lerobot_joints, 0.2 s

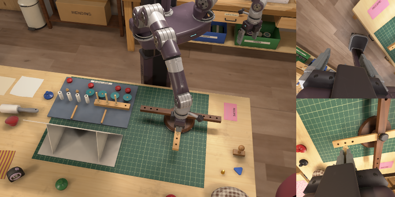R joints 5 55 28 48 0 49 119, 576 -238 178, -1 0 -100, -82 57 1, 9. L joints 35 15 6 135 0 24 -35, 285 345 313, 0 0 -100, 0 -100 0, 94. Torso joints 940. Base. Camera 1168 -665 1311, -57 25 -78, 42 91 -1
{"right_j1.pos": 5.4, "right_j2.pos": 55.1, "right_j3.pos": 28.3, "right_j4.pos": 47.7, "right_j5.pos": 0.0, "right_j6.pos": 49.2, "right_j7.pos": 119.4, "right_grip.pos": 10, "left_j1.pos": 34.9, "left_j2.pos": 15.0, "left_j3.pos": 5.9, "left_j4.pos": 135.0, "left_j5.pos": 0.0, "left_j6.pos": 24.2, "left_j7.pos": -34.9, "left_grip.pos": 100, "t1.pos": 940.1, "forward.pos": 0.0, "left.pos": 0.0, "turn_left.pos": 0.0}

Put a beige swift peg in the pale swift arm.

{"right_j1.pos": 5.6, "right_j2.pos": 58.1, "right_j3.pos": 28.2, "right_j4.pos": 46.3, "right_j5.pos": 0.0, "right_j6.pos": 47.7, "right_j7.pos": 119.3, "right_grip.pos": 0, "left_j1.pos": 34.9, "left_j2.pos": 15.0, "left_j3.pos": 5.9, "left_j4.pos": 135.0, "left_j5.pos": 0.0, "left_j6.pos": 24.2, "left_j7.pos": -34.9, "left_grip.pos": 100, "t1.pos": 940.2, "forward.pos": 0.2, "left.pos": 0.2, "turn_left.pos": 0.0}
